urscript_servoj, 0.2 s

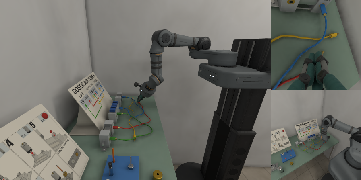R joints 57 -79 76 109 89 -50 109, 533 -183 47, 36 -57 -74, 40 -62 67, 2. Torso joints 967. Base. Camera 540 780 477, 2 -94 -34, -100 -2 1
servoj([0.9902, -1.3831, 1.3193, 1.8995, 1.5497, -0.8757, 1.9064])
rq_move(252)
set_torso([0.967])
set_base([0.000, 0.000, 0.0000])

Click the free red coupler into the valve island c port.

servoj([0.9842, -1.4052, 1.3115, 1.9189, 1.5651, -0.8758, 1.9236])
rq_move(171)
